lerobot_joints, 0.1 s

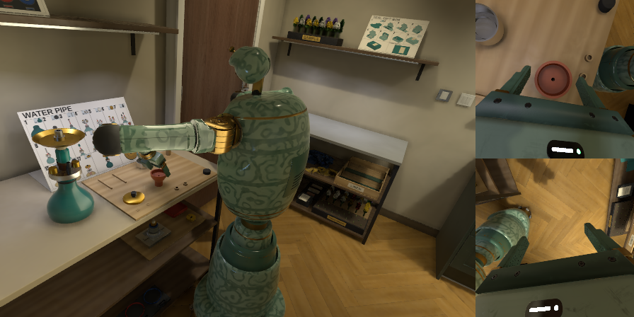R joints 92 14 87 122 52 122 3, 192 -568 175, 0 0 -100, 0 -100 0, 110. L joints 102 59 -116 119 109 -49 -21, 425 173 86, 4 -49 -87, -100 -8 0, 90. Torso joints 276. Base. Camera -384 918 716, 44 -78 -44, -83 -54 13
{"right_j1.pos": 91.8, "right_j2.pos": 14.5, "right_j3.pos": 87.2, "right_j4.pos": 121.6, "right_j5.pos": 52.4, "right_j6.pos": 121.8, "right_j7.pos": 2.5, "right_grip.pos": 100, "left_j1.pos": 102.1, "left_j2.pos": 59.1, "left_j3.pos": -116.1, "left_j4.pos": 118.9, "left_j5.pos": 108.9, "left_j6.pos": -49.1, "left_j7.pos": -20.8, "left_grip.pos": 82, "t1.pos": 276.0, "forward.pos": 0.0, "left.pos": 0.0, "turn_left.pos": 0.0}

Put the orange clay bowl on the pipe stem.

{"right_j1.pos": 91.8, "right_j2.pos": 14.5, "right_j3.pos": 87.2, "right_j4.pos": 121.6, "right_j5.pos": 52.4, "right_j6.pos": 121.8, "right_j7.pos": 2.5, "right_grip.pos": 100, "left_j1.pos": 101.2, "left_j2.pos": 59.2, "left_j3.pos": -116.1, "left_j4.pos": 118.7, "left_j5.pos": 108.1, "left_j6.pos": -48.2, "left_j7.pos": -21.2, "left_grip.pos": 82, "t1.pos": 276.0, "forward.pos": 0.1, "left.pos": -0.2, "turn_left.pos": 0.0}
